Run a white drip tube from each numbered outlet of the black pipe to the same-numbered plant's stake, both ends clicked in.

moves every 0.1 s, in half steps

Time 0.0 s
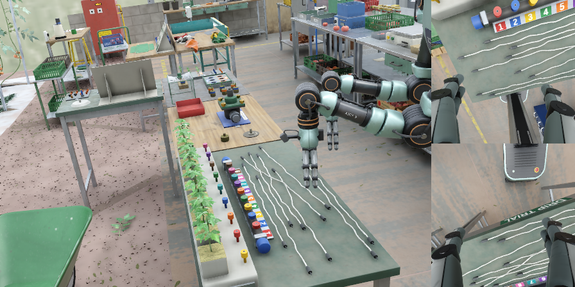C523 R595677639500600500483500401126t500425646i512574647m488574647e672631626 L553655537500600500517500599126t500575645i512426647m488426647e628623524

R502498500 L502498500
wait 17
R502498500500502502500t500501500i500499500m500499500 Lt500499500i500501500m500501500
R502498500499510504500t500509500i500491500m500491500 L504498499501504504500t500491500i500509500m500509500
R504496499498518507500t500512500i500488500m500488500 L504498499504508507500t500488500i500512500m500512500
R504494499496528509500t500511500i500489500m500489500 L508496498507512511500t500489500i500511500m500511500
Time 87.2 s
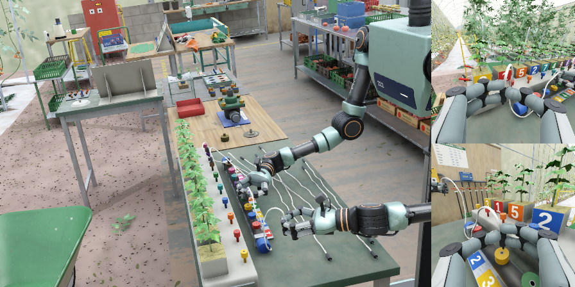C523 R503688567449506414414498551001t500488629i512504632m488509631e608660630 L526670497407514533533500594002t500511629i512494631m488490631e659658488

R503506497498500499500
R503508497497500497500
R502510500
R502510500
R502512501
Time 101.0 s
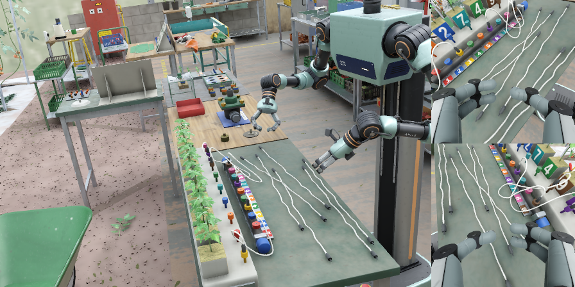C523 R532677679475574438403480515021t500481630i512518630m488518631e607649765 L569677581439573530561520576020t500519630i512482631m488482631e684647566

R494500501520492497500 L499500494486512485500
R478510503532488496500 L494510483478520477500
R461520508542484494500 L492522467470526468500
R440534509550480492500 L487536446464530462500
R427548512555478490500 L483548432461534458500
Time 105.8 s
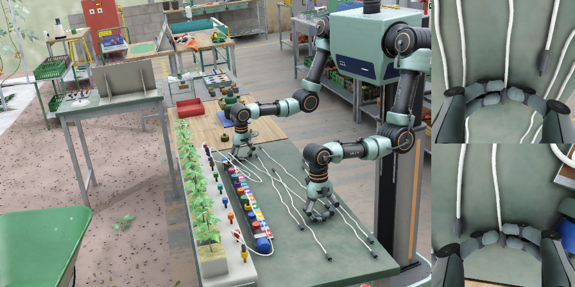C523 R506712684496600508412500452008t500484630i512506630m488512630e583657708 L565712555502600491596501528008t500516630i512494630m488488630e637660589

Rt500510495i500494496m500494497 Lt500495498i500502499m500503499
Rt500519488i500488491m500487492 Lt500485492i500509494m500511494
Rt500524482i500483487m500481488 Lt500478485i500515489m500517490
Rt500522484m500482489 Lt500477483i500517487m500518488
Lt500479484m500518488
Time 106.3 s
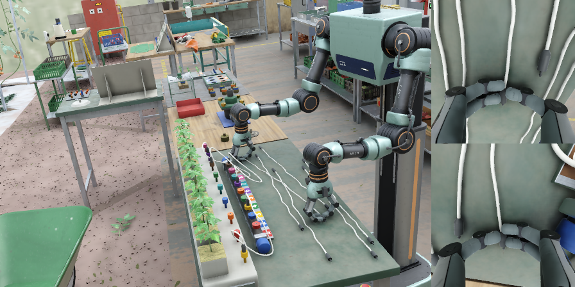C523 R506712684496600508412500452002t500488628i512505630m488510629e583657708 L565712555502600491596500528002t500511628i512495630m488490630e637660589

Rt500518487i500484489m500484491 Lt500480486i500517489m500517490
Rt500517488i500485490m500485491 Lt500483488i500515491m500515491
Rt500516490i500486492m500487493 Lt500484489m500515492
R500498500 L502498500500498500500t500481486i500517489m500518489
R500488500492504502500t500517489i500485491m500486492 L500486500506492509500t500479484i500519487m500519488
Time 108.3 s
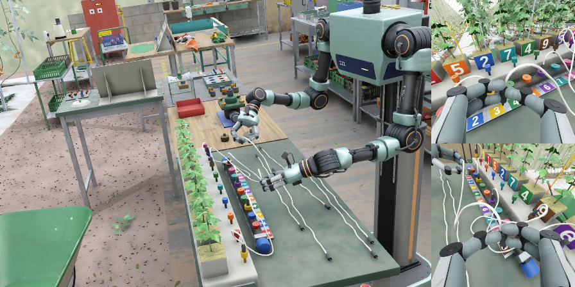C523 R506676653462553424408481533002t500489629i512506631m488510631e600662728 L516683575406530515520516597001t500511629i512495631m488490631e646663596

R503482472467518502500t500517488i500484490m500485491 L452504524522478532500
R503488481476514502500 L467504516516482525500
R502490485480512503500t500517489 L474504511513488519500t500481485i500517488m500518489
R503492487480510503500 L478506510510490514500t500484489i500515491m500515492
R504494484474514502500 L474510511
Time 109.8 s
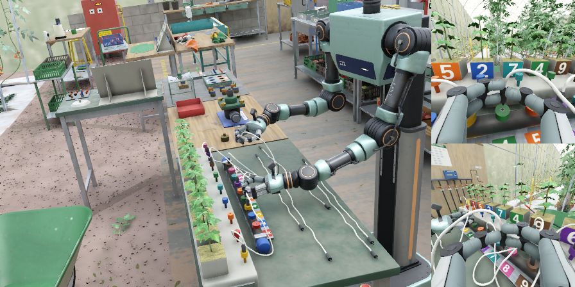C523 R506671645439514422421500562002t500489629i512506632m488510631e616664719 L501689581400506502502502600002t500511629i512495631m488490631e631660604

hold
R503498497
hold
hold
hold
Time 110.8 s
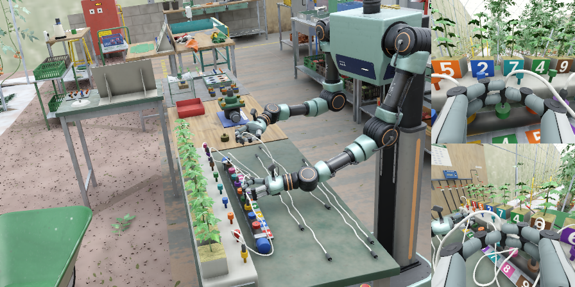C523 R506671645439514422421500562002t500489629i512506632m488510631e616664719 L501691581400506501501502600002t500511629i512495631m488490631e631660604

L504512499
L504516499500500498500
L506520499t500482487i500516489m500516490
R500498500 L506520499499500496500t500480485i500518487m500518488
Lt500478483i500519486m500519487
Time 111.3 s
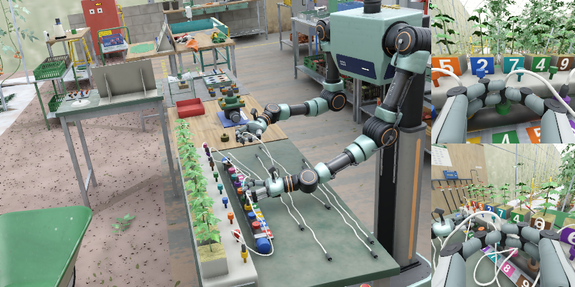C523 R506671645439514422421500562002t500489629i512506632m488510631e616664719 L501692581400507501501503600002t500511629i512495631m488490631e629659603

Lt500477482i500520485m500520486
hold
hold
L508524500
L510532500499500496500
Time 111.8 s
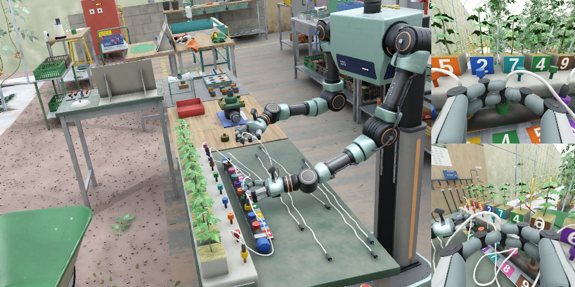C523 R506671645439514422421500562002t500489629i512506632m488510631e616664719 L501693581400507501502503600001t500511629i512495631m488490631e629659603

L512540497499500494500
L512544497
L512538497501498494500
L512536497
L508524500501500496500
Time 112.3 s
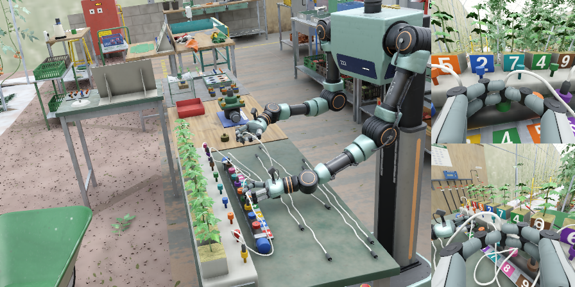C523 R506670645439514422421500562002t500489629i512506632m488510631e616664719 L501694581400508501501504600001t500511629i512495631m488490631e628659602

L506510501502500500500
L502500501502500501500
L502492501503500503500
L502492501
hold
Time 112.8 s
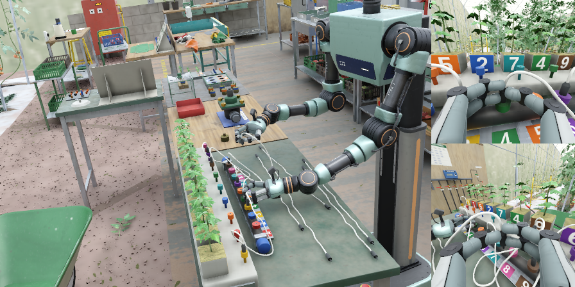C523 R506671645439514422421500562002t500489629i512506632m488510631e616664719 L501694581400507501502502600001t500511629i512495631m488490631e629660603

hold
hold
L502494501t500484488i500512491m500514491
Lt500497496i500498497m500502497
Lt500507500i500488499m500493499
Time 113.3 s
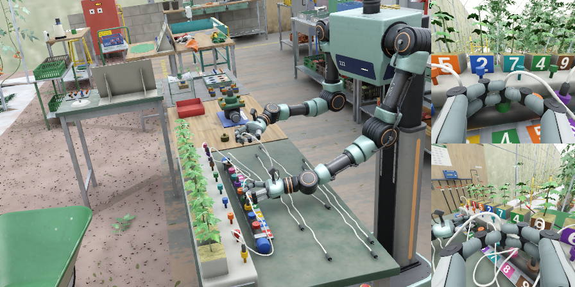C523 R506671645439514422421500562002t500489629i512506632m488510631e616664719 L501694581400507501502502600002t500511629i512494631m488490631e630660603

Lt500509500i500487499m500492499
L504494501t500509502i500488500m500492500
R500498500 L521492501t500504501i500495501m500495501
R497498495500500502500 L541482500m500499500
R491498488499500502500 L568474500500500498500
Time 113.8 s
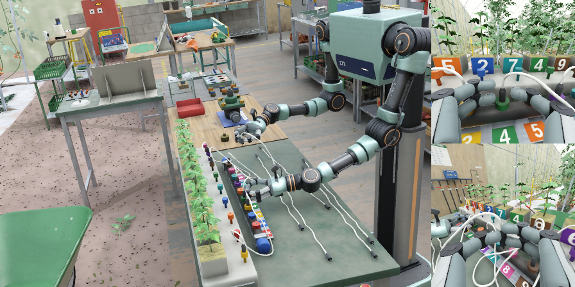C523 R505671645439514422421500562002t500489629i512506632m488510631e616664718 L504691581400507502502502600022t500520630i512481631m488481631e634661604

R485496481497500503500 L584468500498502499500t500499500i500501500m500501500
R483494482 L576474500497506495500
R483496482 L562480499493510489500
R479498481500500502500 L560480500490512484500
R473498476499500502500 L572480499489514480500
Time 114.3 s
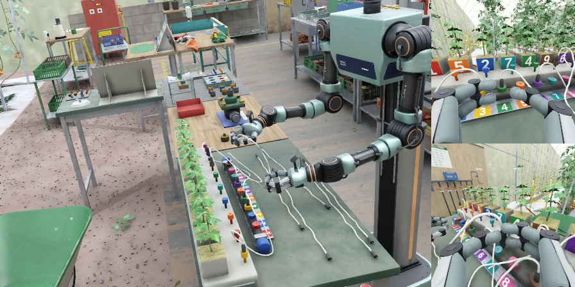C523 R500670640439512422421499561002t500489629i512506632m488510631e611664714 L523685581401515507508507599020t500519630i512482631m488482630e654664605

R465496465 L595476499486520475500
R458498455499498502500 L611474499483524471500
R450502448499498504500 L619474499480526468500
R445508445497500505500 L619474499479528466500
R443516444t500518487i500483488m500484490 L614476501476532463500
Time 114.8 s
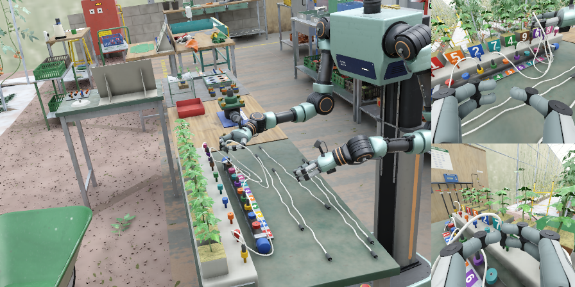C523 R488671627439508421421498561002t500489629i512506632m488510631e597661703 L552680581413543522532518593020t500519630i512482631m488482630e680658587

R445524445499500502500t500520485i500482487m500483489 L603480501476534461500
R454530456499500502500t500521483i500480485m500481487 L578484499478530462500
R470532470t500522482i500479485m500480487 L546490501482524469500
R484528485t500521484i500480486m500481488 L521492503486518479500
R493520496t500518487i500483488m500484490 L509494504490512486500
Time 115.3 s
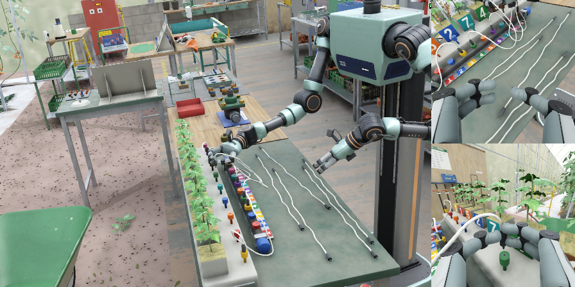C523 R477678617439506421421497561002t500489629i512506632m488510631e583654696 L570677581436571530559520578020t500519630i512482631m488482630e686646565

R498510500t500517488i500484489m500485491 L505496503496508493500
hold
hold
R502498501 L500498502
hold
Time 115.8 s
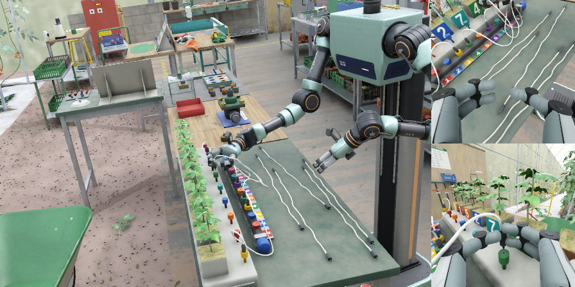C523 R477680616439506421421497561002t500489629i512506632m488510631e581654695 L570677581439573531562520576020t500519630i512482631m488482630e684647565

hold
hold
hold
L501498504
R501498504
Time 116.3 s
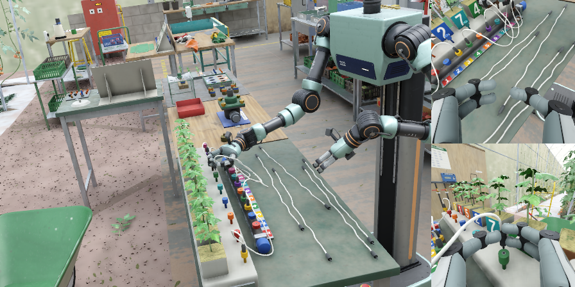C523 R477680616439506421421497561002t500489629i512506632m488510631e581654695 L570677581439573531562520576020t500519630i512482631m488482630e684647565

hold
hold
hold
R502502500496500499500
R500506500494502499500
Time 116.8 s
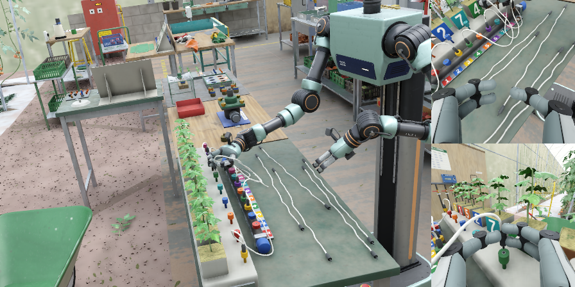C523 R477681616439505421421499561002t500489629i512506632m488510631e581654695 L570677581439573531562520576020t500519630i512482631m488482630e684647565

R500510500494502499500
R500510502
R501510504500500500500
R503510503502500500500
R503516505
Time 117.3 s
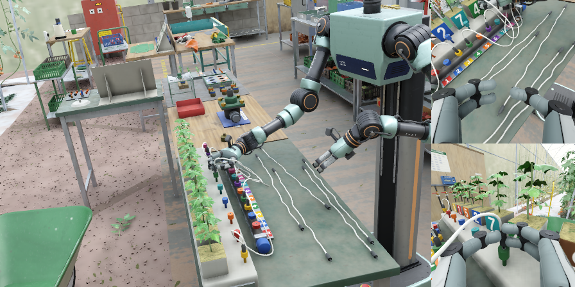C523 R476683616439504421421500561002t500489629i512506632m488510631e579653695 L570677581439573531562520576020t500519630i512482631m488482630e684647565

R503522505502500500500t500519486i500482488m500483490
R501520506503500497500t500521484i500481486m500482488
R501518506t500523482i500479485m500480487
hold
hold
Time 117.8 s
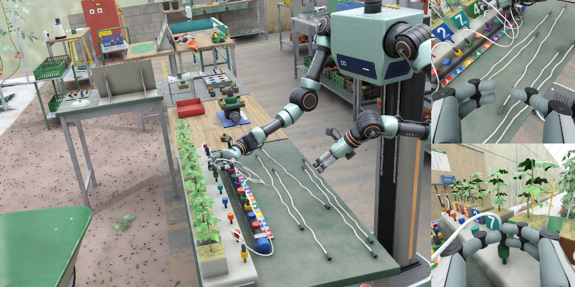C523 R476684616439505421421500561002t500489629i512506632m488510631e578652695 L570677581439573531562520576020t500519630i512482631m488482630e684647566

R504526507 L499498502
R504534509504500499500
R507542511505500497500
R507548513
R505548513505502495500
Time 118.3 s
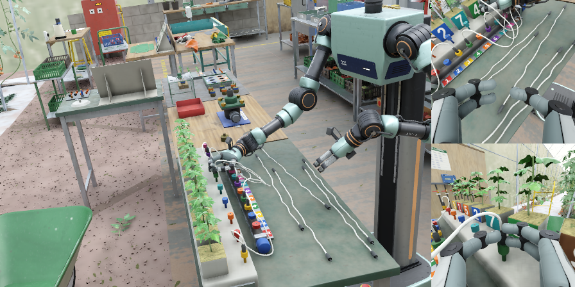C523 R477686616439505421421499561002t500489630i512506632m488510631e577651694 L571677581439573531562520576020t500519630i512482631m488482630e684647566

R505538511
R504524507501502498500
R503510503500500498500
R502498501498500499500
R502490500
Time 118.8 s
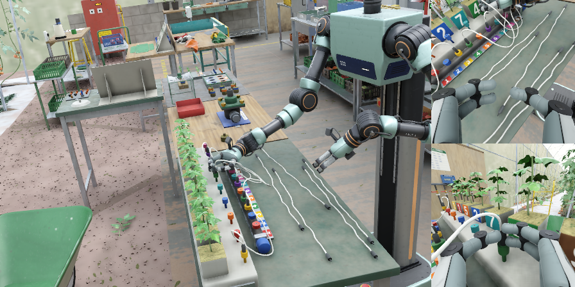C523 R476685616439505421421500561002t500489630i512505632m488510631e578652695 L570677581439573531562520576020t500519630i512482631m488482630e684647566

R502490500496500501500
hold
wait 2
Rt500521483i500482486m500482487
Rt500510492i500493493m500492494
Rt500497499i500507498m500503498
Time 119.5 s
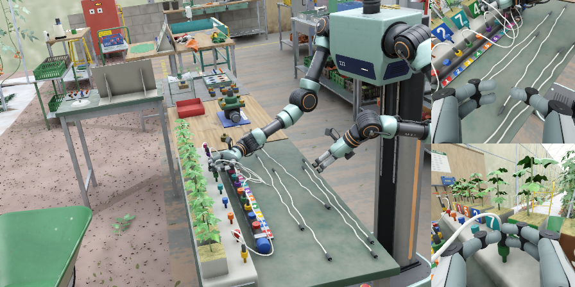C523 R476685616439504421421500561002t500489629i512506632m488510631e579652695 L570677581439573531562520576020t500519630i512482631m488482630e684647565

Rt500492501i500512499m500508500
R502494501t500491501i500512499m500508500
R505500505t500492501m500507500 L502498501498500499500
R510494514t500497500i500504500m500503500 L500498500495504495500
R517482527i500501500m500501500 L498498499492508492500
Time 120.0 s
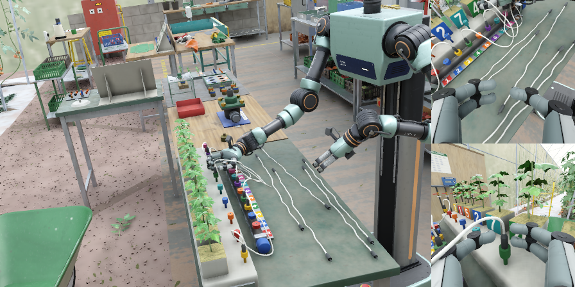C523 R477683617439503421421500561022t500480630i512519630m488519630e580653695 L570677581441575530563520575020t500519630i512482631m488482630e683648566

R532474546502500500500t500501500i500499500m500499500 L494502493487512489500
R541470558504500499500 L491504488484514485500
R538474554510496498500 L491504488486514487500
R527482541518490498500 L491502490489510490500
R524488537526488496500 L490506486489508490500
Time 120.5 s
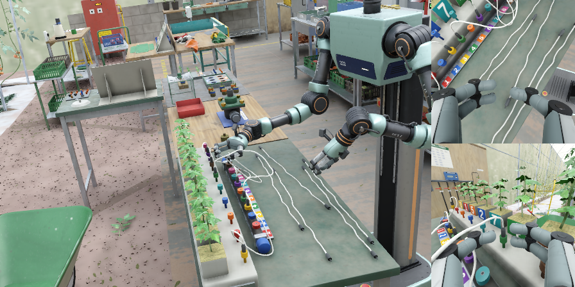C523 R485678628442511420419496558020t500481630i512518630m488518630e593660705 L568678578452584527573521565020t500519630i512482631m488482630e671654571

R527492543531486492500 L487508482489510490500
R538492561541482490500 L481510474486512487500
R548496579551480489500 L477514466484516485500
R553502588557478488500 L472518462482518484500
R555508591559476488500 L471522456481518482500
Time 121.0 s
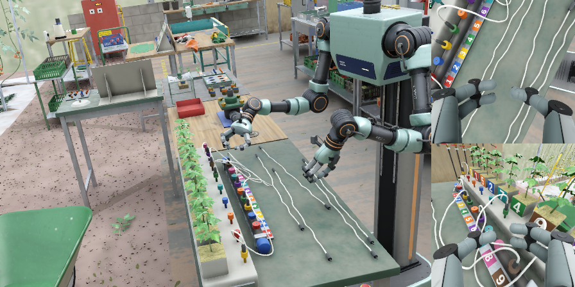C523 R496678645457548423410484540020t500481630i512518630m488518630e595662718 L562682570466592521583519552020t500519630i512482631m488482630e654658575

R555516589560474485500 L468524454481518482500
R557522589562474485500 L467528450479518482500
R554526584560474485500 L468528452479518482500
R553532580561474487500 L470530454479518482500
R548536570561474487500 L471530458479518482500
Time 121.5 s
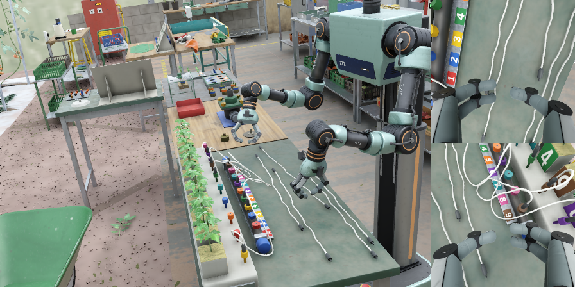C523 R511685669479587454402482510020t500481630i512518630m488518630e592661725 L554690557484598509593512534020t500519630i512482631m488482630e634656579

R545540565560474485500 L473532459479518482500
R538542554558474486500 L477532465482516484500
R531542542554476487500 L481532472482516486500
R526540531547480489500 L485528479485514487500
R520536522537482491500 L490524486487510491500
